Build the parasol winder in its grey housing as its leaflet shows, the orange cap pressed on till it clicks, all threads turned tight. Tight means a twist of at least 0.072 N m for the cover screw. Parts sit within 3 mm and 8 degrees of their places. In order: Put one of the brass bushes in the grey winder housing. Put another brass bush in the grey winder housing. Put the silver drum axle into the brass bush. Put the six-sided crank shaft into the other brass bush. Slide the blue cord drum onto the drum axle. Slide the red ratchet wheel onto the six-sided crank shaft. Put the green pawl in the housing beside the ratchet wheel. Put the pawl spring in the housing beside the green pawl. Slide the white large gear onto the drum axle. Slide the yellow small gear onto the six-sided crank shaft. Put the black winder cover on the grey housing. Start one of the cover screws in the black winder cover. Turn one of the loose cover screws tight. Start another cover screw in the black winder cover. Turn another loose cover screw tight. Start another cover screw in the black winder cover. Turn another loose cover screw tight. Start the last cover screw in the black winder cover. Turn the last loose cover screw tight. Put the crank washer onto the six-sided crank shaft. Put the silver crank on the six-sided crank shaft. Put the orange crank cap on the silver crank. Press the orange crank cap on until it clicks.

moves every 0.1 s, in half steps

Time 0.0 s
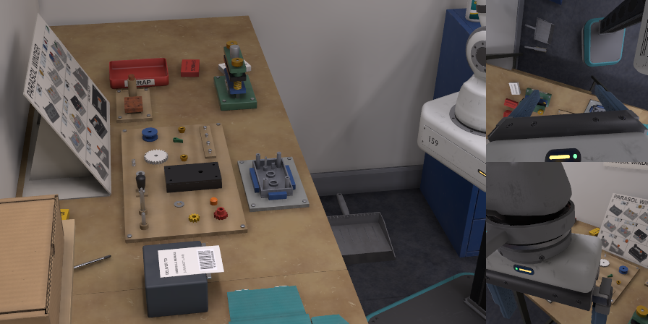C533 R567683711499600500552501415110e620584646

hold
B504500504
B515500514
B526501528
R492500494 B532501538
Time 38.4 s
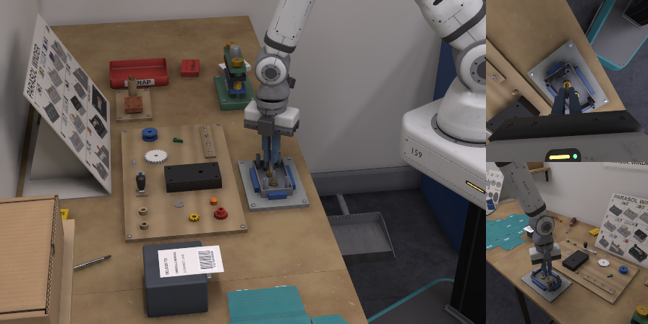C533 R520751628500600500593500464007e557607624

R500502500
hold
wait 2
R500500500500500500506
hold
hold
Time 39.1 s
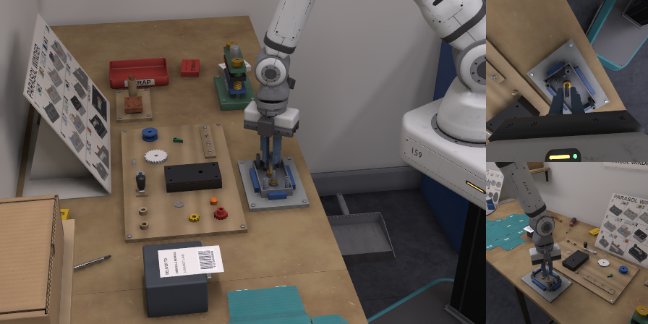C533 R520751628500600500593500464013e557608624

hold
R503490500
R501474502
R497456503500500500537
R489444506500498500500
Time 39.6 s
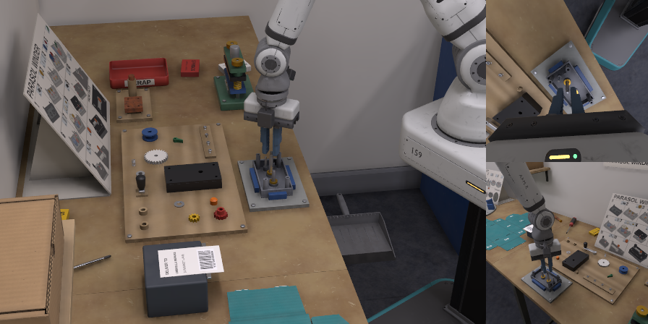C533 R520745629500600500593500464014e560604624

R468446518500492500500
R437458536500488500500
R414472550500486500500
R407486553500484500500
R405494555500482500500
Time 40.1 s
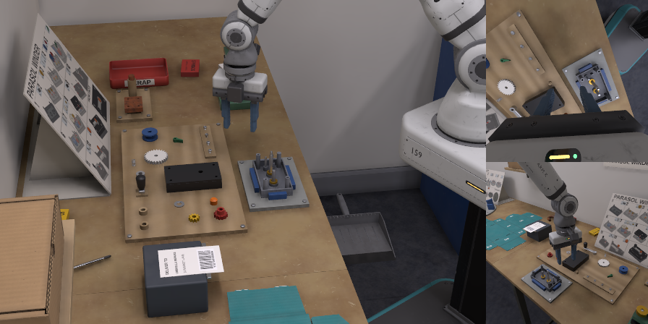C533 R500736640500600500597500476050e560605628

R404498553500480500500
R405502555500480500500
R405506555500480500500
R405508555501478502500
R405510555500478503500
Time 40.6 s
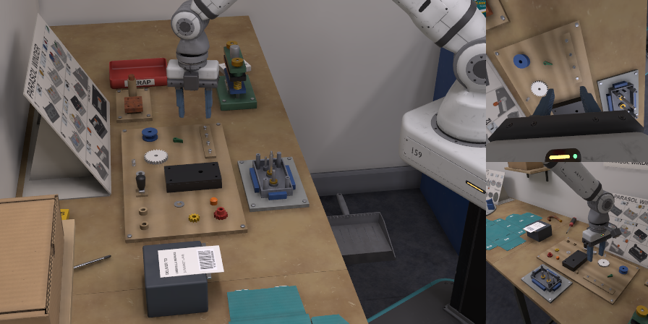C533 R474737654501600500600499496050e547620635

R405514555500480503500
R405520555501482502500
R411528549501484502500
R422538543500486500500
R441544535500488500500
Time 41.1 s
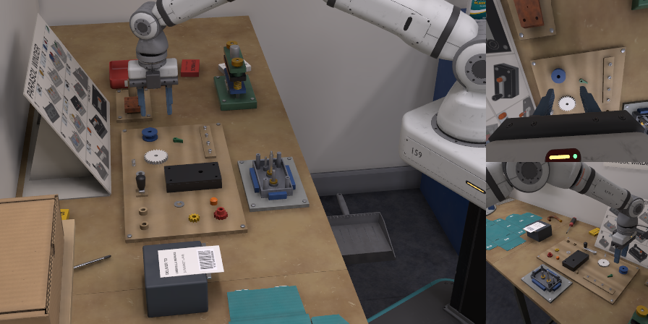C533 R451744667501600500599499511050e534647643

R464546522500492503500
R482538510500494503500
R493528504
R497520500501498502500
R499512498
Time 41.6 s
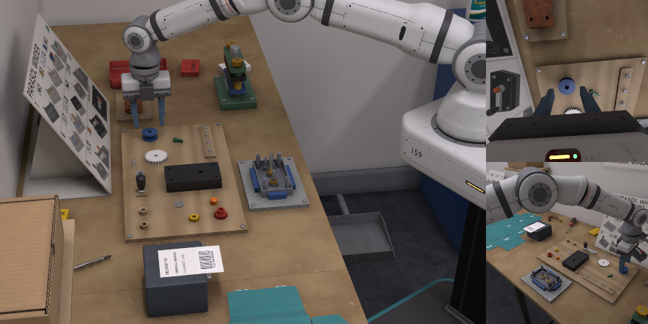C533 R448753669500600500599500516050e530660645

hold
R500502500
hold
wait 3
R500512500
R500524500500502500500
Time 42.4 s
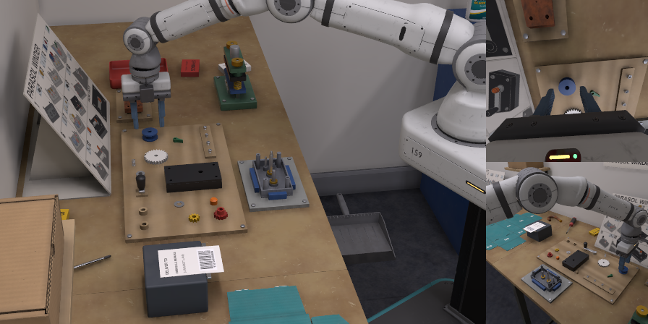C533 R448754669500600500599500516050e530661645

R500530500
R500526500
R500520500
R500516500
R500510500
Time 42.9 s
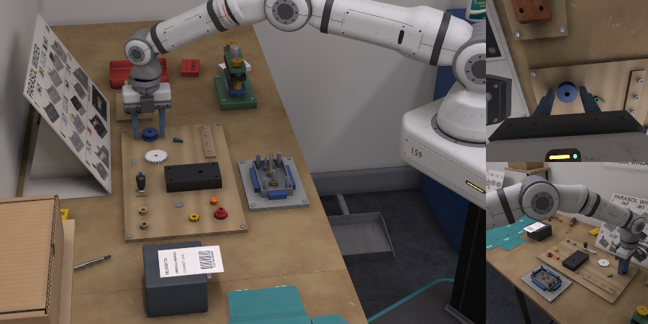C533 R448761669500600500599500515050e529666645

R500504500
hold
R500500500500500500496
hold
hold
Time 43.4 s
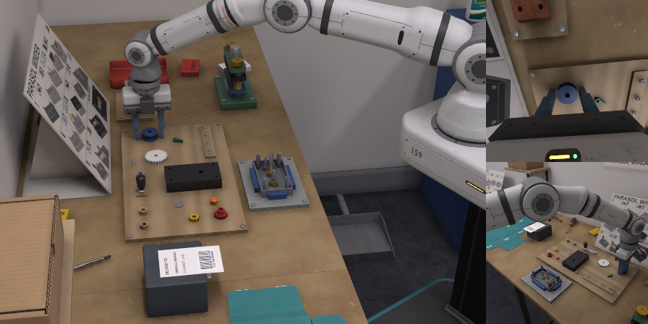C533 R447761669500600500599500515046e529666645

R501500502500500500496
hold
R500500500500500500496
hold
R502500499500500500496
